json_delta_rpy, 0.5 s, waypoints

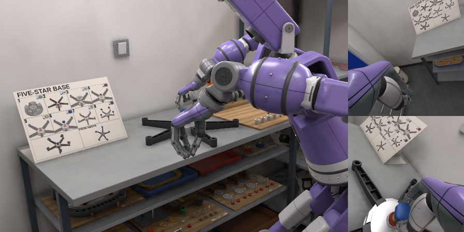R 425 -453 105, 1 0 -100, 96 -27 1, 35, tips 15 20 124, 24 71 125, 6 71 125, -10 43 56. L 380 338 222, 0 0 -100, -97 24 0, 0, tips 14 -41 123, 22 -50 125, 4 -50 125, -13 -51 122. Base. Camera 340 1218 582, 8 -95 -29, -100 -7 -4

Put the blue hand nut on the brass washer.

{"right": {"position": {"x": 0.5, "y": 1.1, "z": -19.1}, "grip": 0.21, "thumb": {"thumb_x": 1.8, "thumb_y": 21.8, "thumb_z": -5.0}, "index": {"index_x": -1.3, "index_y": -10.0, "index_z": -2.1}, "middle": {"middle_x": -0.2, "middle_y": -9.9, "middle_z": -3.1}, "ring": {"ring_x": 0.0, "ring_y": -0.5, "ring_z": 0.1}}, "left": {"thumb": {"thumb_x": 0.9, "thumb_y": -2.4, "thumb_z": -0.6}, "index": {"index_x": -0.4, "index_y": 2.6, "index_z": -0.7}, "middle": {"middle_x": 0.1, "middle_y": 1.1, "middle_z": -0.6}, "ring": {"ring_x": 0.0, "ring_y": 0.1, "ring_z": 0.0}}}
